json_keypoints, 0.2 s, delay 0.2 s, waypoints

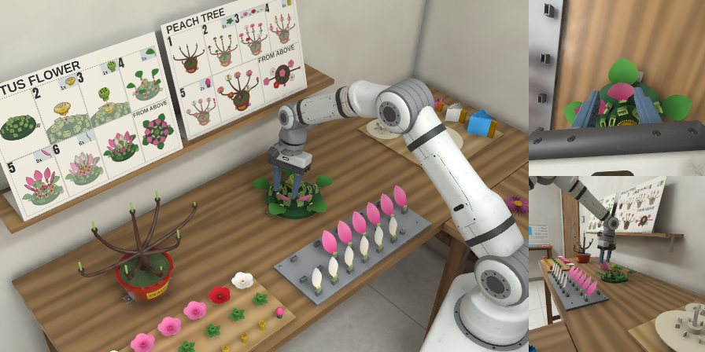R 670 -151 90, -2 20 -98, 100 -1 -2, 47. Camera 59 990 1188, 40 -67 -63, -86 -52 1
{"arm": {"points": [672.7, -174.0, 207.5, 636.7, -150.4, 90.5, 704.0, -150.7, 89.1]}}

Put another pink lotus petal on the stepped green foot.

{"arm": {"points": [586.7, -129.0, 229.1, 567.2, -93.2, 111.3, 615.6, -139.8, 108.3]}}
